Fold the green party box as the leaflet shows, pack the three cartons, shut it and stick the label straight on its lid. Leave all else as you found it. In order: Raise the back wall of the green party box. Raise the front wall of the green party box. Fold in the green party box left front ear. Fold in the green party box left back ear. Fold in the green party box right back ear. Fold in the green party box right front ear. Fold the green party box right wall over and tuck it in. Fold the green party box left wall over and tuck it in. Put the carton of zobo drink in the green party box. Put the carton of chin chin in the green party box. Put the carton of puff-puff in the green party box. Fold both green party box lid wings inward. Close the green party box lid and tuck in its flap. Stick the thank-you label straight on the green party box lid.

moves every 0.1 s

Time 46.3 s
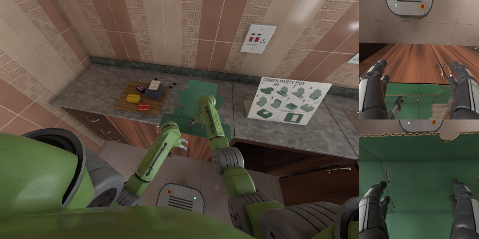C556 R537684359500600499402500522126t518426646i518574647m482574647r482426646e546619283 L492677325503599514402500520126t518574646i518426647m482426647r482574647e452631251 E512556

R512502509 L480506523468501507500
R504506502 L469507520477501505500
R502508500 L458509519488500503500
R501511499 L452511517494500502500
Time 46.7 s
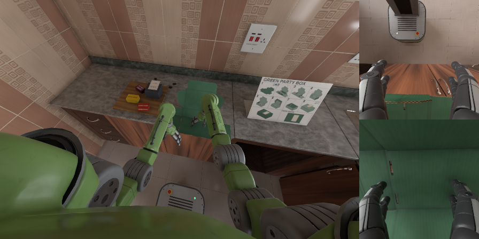C556 R541686361500600500402500521126t518426646i518574647m482574647r482426646e547619284 L479680332496598480402500522126t518574646i518426647m482426647r482574647e459625270 E512556

R500512498 L453511516497500501500
R500509498 L460510515
L471508515502500501500
Rt501501501 L483505515504500501500
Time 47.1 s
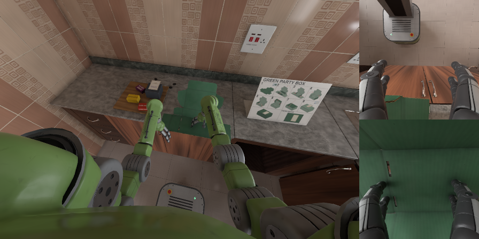C556 R541688362500600500402500521126t518425646i518574647m482574647r482425646e547619286 L463684340496597478402501522126t518574646i518426647m482426647r482574647e457627278 E512556

Rr500501501 L492503516506500500500
L501501521508500499500
Rt500502501 L507500527510500498500
L514499531511500498500
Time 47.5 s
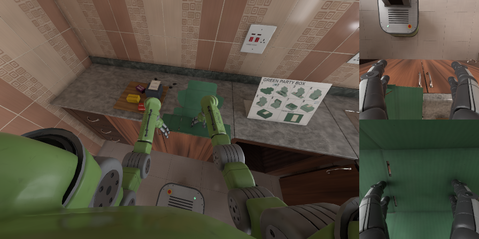C556 R541688362500600500402500521126t519425646i518574647m482574647r482426647e547619286 L463685349498599487402501522126t518574646i518426647m482426647r482574647e457629281 E512556

Rm500499500e500500500 L518500533511500498500e504508512
Ri500499500 L522499532509500499500
L525499530506500499500
L529498524m500499500
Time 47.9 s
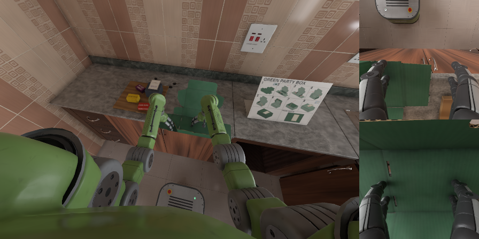C556 R541687362500600500402500521126t519425647i518574646m482574646r482425647e547618286 L471684363500600499402500522126t518574646i518426647m482427647r482574647e460629288 E512556

Rr500502500 L533500516
Rt500502501 L535500505
L534499495m500498499
L527499489m500499499
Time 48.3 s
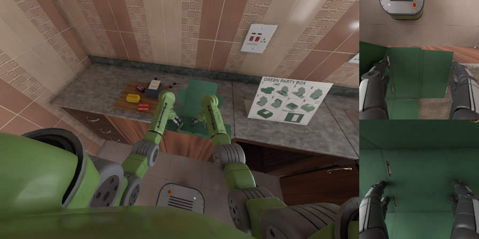C556 R541687362500600500402500521126t519425647i518574646m482574646r482426646e547618285 L484684366500600500402500522126t518574647i518429648m482426647r482574647e464627292 E512556

Ri500499501m500499501r500502501 L519499488i500497498
R500505498 L514500488i500496498
Rt500502500 L512500488i500496498
Ri500498501m500498501 L508500492500500500500i500496498
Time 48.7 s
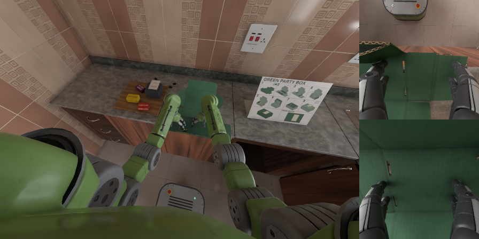C556 R541687362500600500402500521126t519426647i518575646m482575647r482426646e547618286 L491684361500600500402500522126t518574647i518427647m482425646r482574647e466627288 E512556

Lm500501501
Rt500502501
hold
Rr500502501 Li500499500
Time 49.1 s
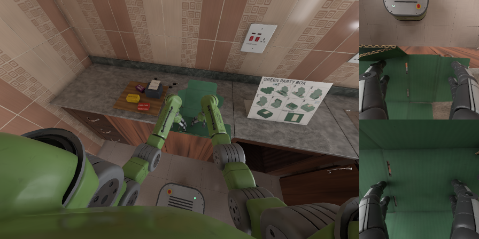C556 R541687362500600500402500521126t519426646i518574647m482574647r482426646e547618286 L492684361500600500402500522126t518574647i518425645m482426647r482574647e466628288 E512556

Rt499503501
Ri500498501m500498501r500502502 Li500500501
L501500500
Li500501501
hold
Rm500498500
Rt500502501r500502500 Li500502500
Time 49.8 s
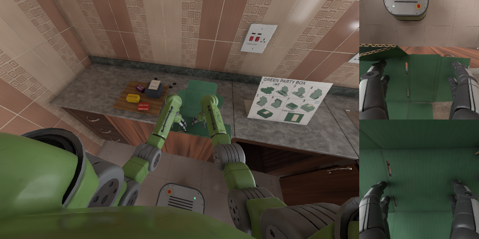C556 R541687362500600500402500521126t518426646i518574647m482574647r482426647e547618286 L492684361500600500402500522126t518574646i518425647m482426647r482574647e466628288 E512556

Ri500498500m500498500 L494500506
L481500518
L468499527
Ri500497501 L457498528
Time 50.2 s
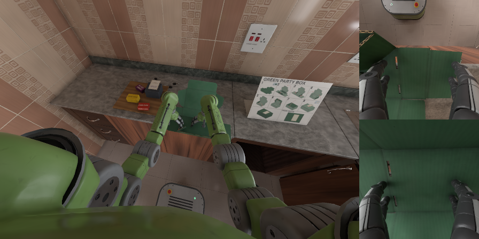C556 R541687362500600500402500521126t518426647i518574646m482574646r482426647e547618286 L485684367500600500402500522126t518574646i518427647m482426647r482574647e465626293 E512556

Rm500497501 L453495528502500500500
Rm500497502 L455491531505500499500
L463490535507500499500
L475491539508500499500i500499500
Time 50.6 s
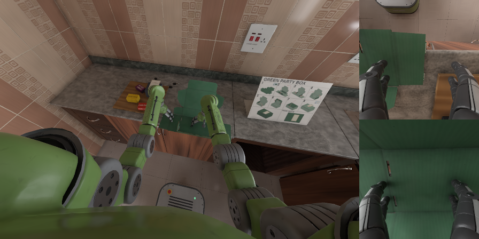C556 R541687362500600500402500521126t518426646i518574646m482574647r482426646e547618286 L467682380502600504402501522126t518574646i518427647m482426647r482574647e459624300 E512556

Rt500503501 L488494544510500499500
L501497550513500498500
Ri500498502r500503501 L509500551514500498500
L512501548514499498500
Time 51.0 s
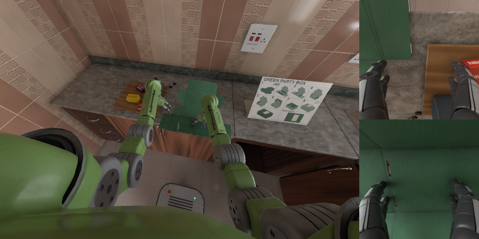C556 R541687362500600500402500521126t518426646i518574646m482574647r482426646e547618285 L465681400505598519402500522126t518574646i518426646m482426647r482574647e458619311 E512556

L513501539512500498500
Ri500497501 L514500524508500498500
L515500510505500499500
L517500501
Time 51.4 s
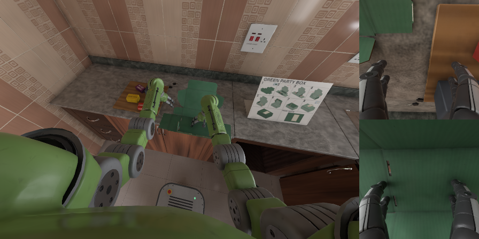C556 R541687362500600500402500521126t518426646i518574647m482574647r482426646e547618285 L470681411507595529402500522126t518574646i518426647m482426647r482574647e459617316 E512556

L517500495501500500500
Rt500503502 L513499490499500500500
L507500482498500501500
L500499474497500501500
